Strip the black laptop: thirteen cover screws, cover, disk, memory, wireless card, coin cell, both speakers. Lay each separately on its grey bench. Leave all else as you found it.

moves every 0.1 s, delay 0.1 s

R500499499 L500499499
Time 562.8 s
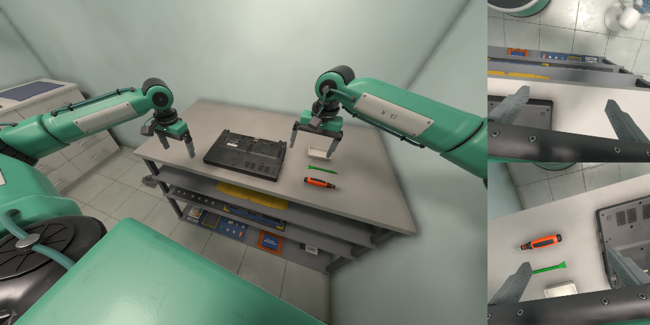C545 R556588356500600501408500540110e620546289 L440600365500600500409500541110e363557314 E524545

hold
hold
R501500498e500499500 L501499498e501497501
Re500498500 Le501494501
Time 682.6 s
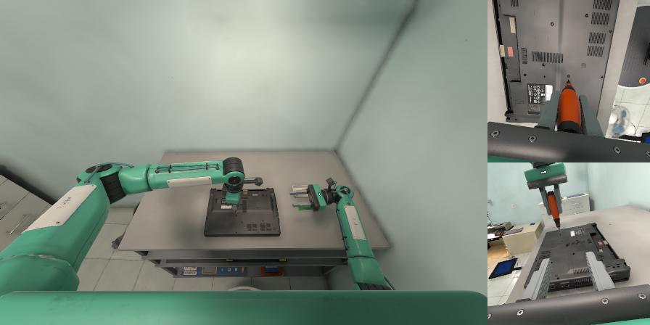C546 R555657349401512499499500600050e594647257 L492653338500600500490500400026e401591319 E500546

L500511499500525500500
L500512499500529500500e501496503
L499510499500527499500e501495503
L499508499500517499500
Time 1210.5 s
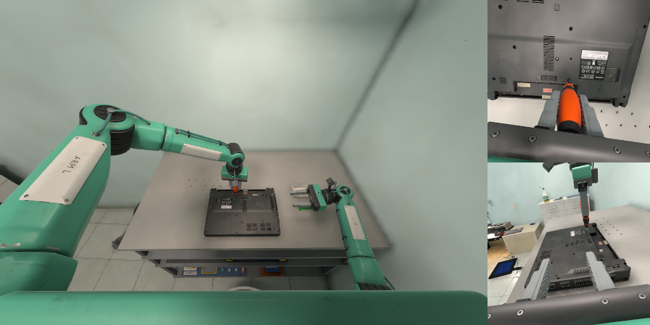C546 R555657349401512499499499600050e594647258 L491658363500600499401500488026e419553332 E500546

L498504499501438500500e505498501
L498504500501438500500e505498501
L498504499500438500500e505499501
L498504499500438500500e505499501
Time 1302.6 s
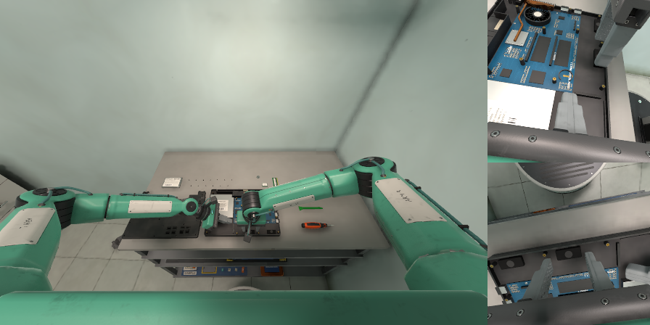C546 R508678323500600501400500498047e594589324 L487681332576565501501501400000e374593299 E500546

R501508500
R500505500
R500503500
R500503500500500501495
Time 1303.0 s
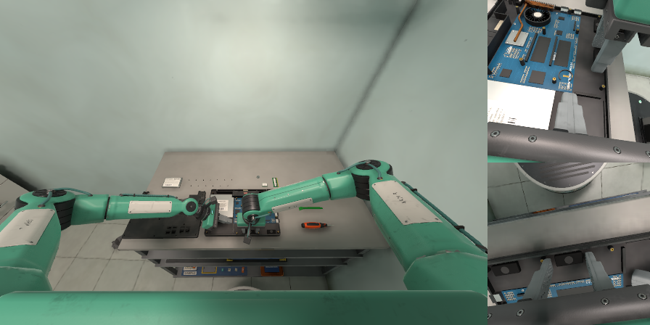C546 R508681323500600501400500499047e593590325 L486681332576565501501501400000e374594299 E500546

hold
R499503500500500502495
L499508498
R501501499501500500495
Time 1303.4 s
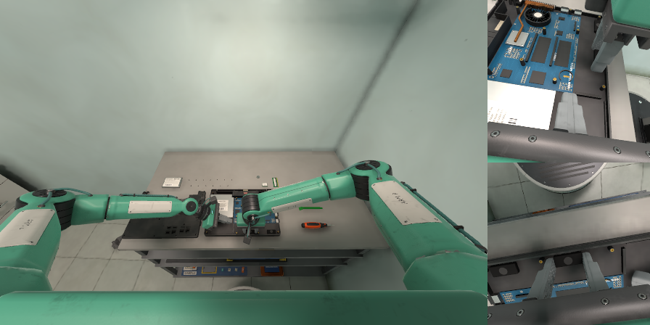C546 R508681323500600500400500499039e594591324 L487681332576565501501501400000e374594299 E500546

hold
R501501499500500500495
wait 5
R501500499
R501499499 L499509498
R501496499
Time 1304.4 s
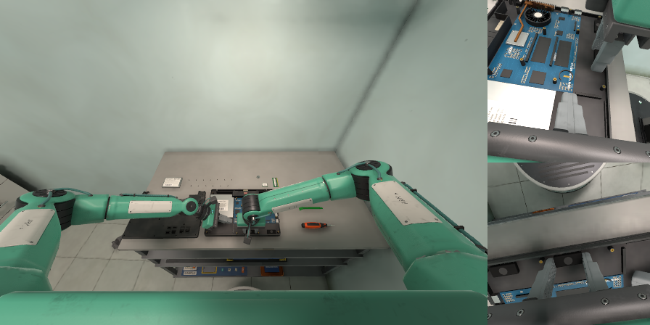C546 R508681323500600501400500498038e594590324 L487681332576565501501501400000e374594299 E500546

R501494499 L499510497
R501491499 L499511496
R501488499 L499512496
R501490500
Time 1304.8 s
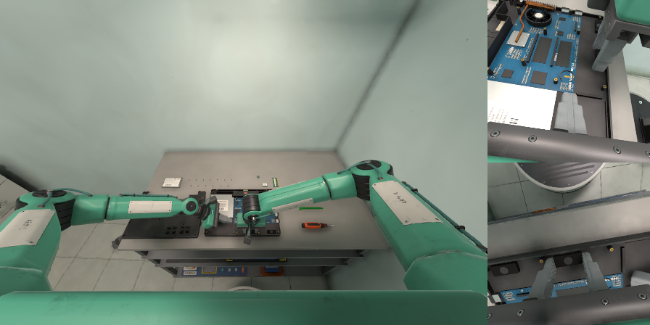C546 R508679323500600501400500498038e594589324 L487681332577564501501501400000e374594299 E500546

R500490501
R500487501 L498511498
R500485500 L498509497
R500487500 L499507497
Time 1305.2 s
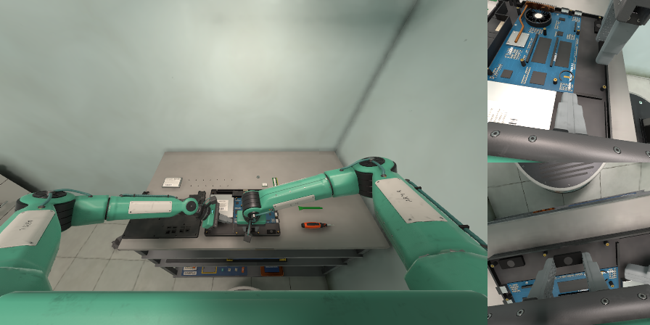C546 R508675323500600501400500498038e595586325 L486681332577564501501501400000e374594299 E500546

R500490500 L500505497
L500503497
hold
L500502499
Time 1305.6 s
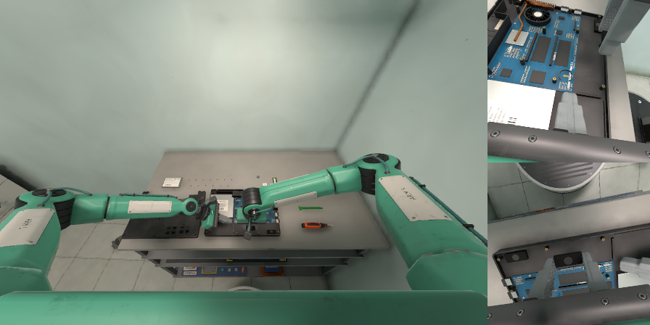C546 R508671323500600501400500498038e595585325 L486681331576565501501500400000e374593299 E500546

hold
hold
R499499506 L500497498
R498499516 L502491498e502490507
